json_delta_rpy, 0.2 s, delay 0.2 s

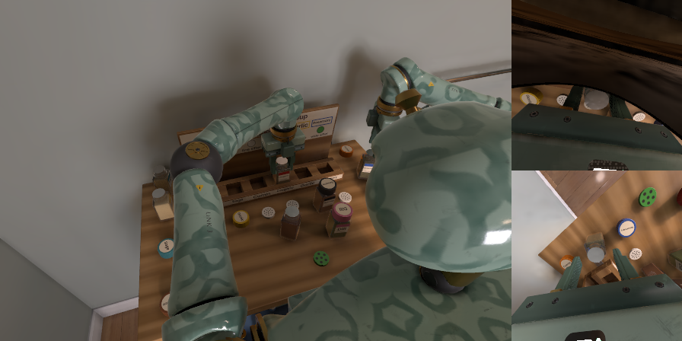R 540 -290 121, -1 -1 -100, -90 43 0, 58. L 584 -14 76, 0 -1 -100, 0 -100 1, 43. Base. Camera 60 209 609, 70 -19 -69, -28 -96 -2

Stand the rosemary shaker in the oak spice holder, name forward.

{"right": {"position": {"x": 1.6, "y": 0.8, "z": -8.8}, "rotation": {"roll": 0.0, "pitch": -0.5, "yaw": 0.0}}, "left": {"position": {"x": -0.2, "y": -0.1, "z": 10.3}, "grip": 0.49}}
